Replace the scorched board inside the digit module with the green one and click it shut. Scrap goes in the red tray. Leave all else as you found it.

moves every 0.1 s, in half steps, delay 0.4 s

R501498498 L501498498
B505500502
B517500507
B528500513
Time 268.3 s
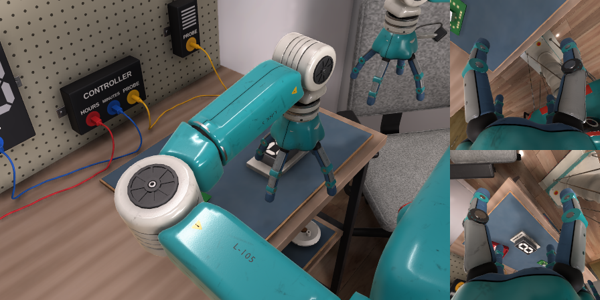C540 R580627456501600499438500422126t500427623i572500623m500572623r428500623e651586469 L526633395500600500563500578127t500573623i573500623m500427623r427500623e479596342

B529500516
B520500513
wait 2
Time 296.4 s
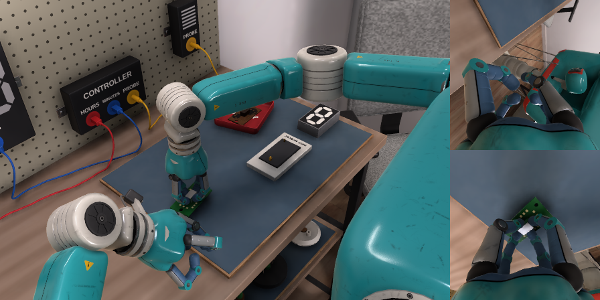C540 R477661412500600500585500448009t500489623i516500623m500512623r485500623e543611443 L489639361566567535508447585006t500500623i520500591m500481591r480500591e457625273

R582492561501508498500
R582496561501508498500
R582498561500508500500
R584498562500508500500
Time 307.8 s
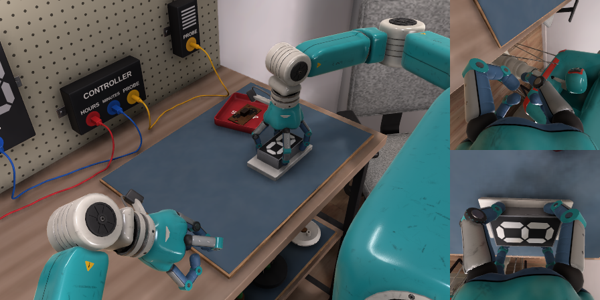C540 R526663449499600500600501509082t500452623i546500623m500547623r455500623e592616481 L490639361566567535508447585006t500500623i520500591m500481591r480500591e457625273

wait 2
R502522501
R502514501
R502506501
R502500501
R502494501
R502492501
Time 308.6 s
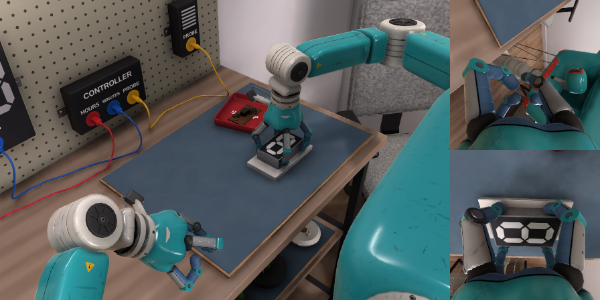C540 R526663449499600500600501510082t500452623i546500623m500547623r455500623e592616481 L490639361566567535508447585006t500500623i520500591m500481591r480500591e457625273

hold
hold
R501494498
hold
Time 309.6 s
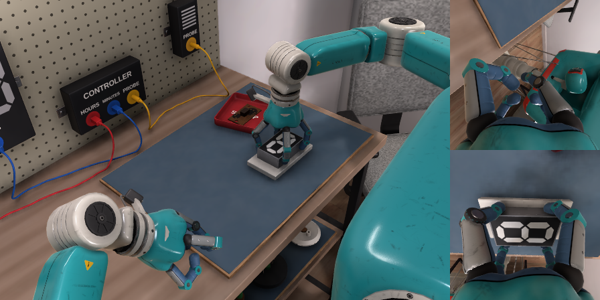C540 R526662449499600499600501509082t500452623i546500623m500547623r455500623e592615481 L489639361566567535508447585006t500500623i520500591m500481591r480500591e457625273

R503502499t500509500i486500499m500486499r514500499
Rt500499500i501500500m500501500r499500500
R503498499t500498500i502500500m500502500r498500500
R503490499t500498500i502500500m500502500r498500500
R501478498t500497500i503500500m500503500r497500500
R500454500t500489500i512500500m500511500r486500500
R503434499t500488500i514500500m500513500r484500500
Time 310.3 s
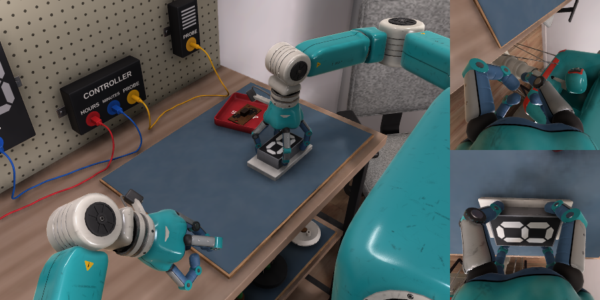C540 R526663449499600500600501509086t500449623i549500623m500549623r453500623e592615481 L489639361566567535508447585006t500500623i520500591m500481591r480500591e457625273

R514422497t500494500i509500500m500509500r489500500
R525416494i502500500m500502500r498500500
R541426490t500502500e529438510
R557444487e547438512
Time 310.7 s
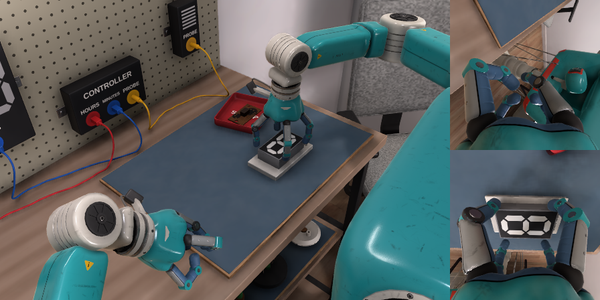C540 R526656449499600500600501509101t500442623i556500623m500556623r444500624e591613481 L489639361566567535508447585006t500500623i520500591m500481591r480500591e457625273

R575464484e558462512 Le501506503
R586480481
R582490484
R569494485
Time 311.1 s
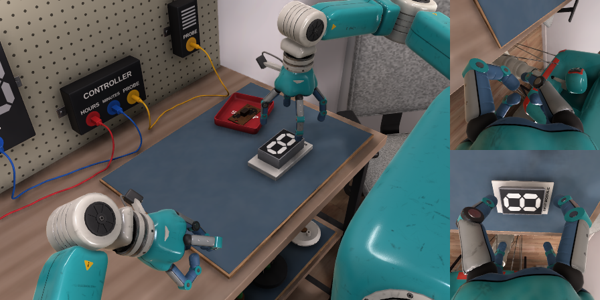C540 R533640447499600500600501509109t500439623i561500623m500561623r438500623e594602483 L489639361566567535508447585006t500500623i520500591m500481591r480500591e457625273

R551498489
R530498492
R514498497
hold
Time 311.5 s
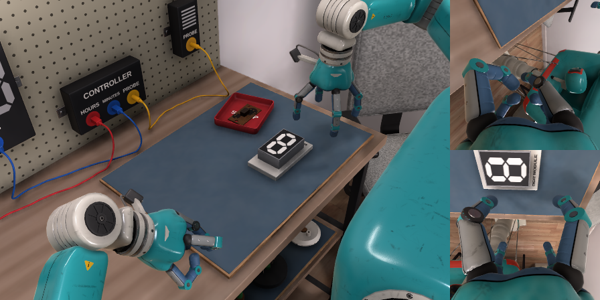C540 R550637444499600500600501509108t500439623i561500623m500561623r439500624e608596485 L489639361566567535508447585006t500500623i520500591m500481591r480500591e457626273

hold
hold
hold
hold
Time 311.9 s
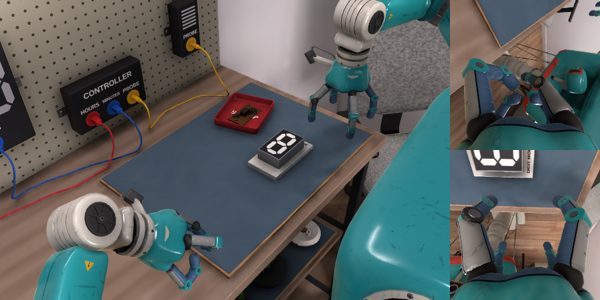C540 R556637442499600499600501509108t500439623i561500623m500561623r439500624e615594484 L489639361566567535508447585006t500500623i520500591m500481591r480500591e457626273

hold
hold
hold
hold
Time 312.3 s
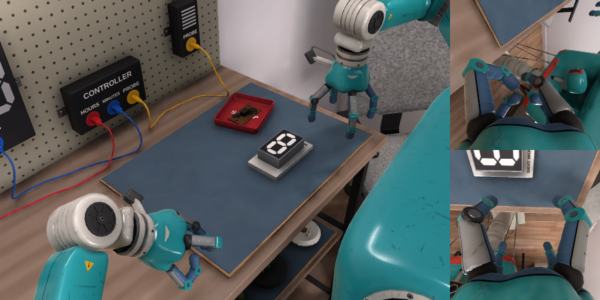C540 R556637442499600499600501509108t500439623i561500623m500561623r439500624e615594484 L489639361566567535508447585006t500500623i520500591m500481591r480500591e457626273

hold
hold
hold
hold
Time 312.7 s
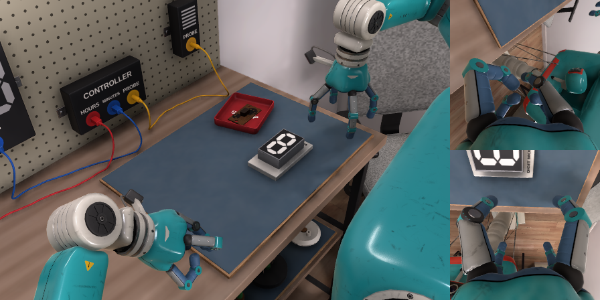C540 R556637442499600499600501509108t500439623i561500623m500561623r439500624e615594484 L489639361566567535508447585006t500500623i520500591m500481591r480500591e457626273

done
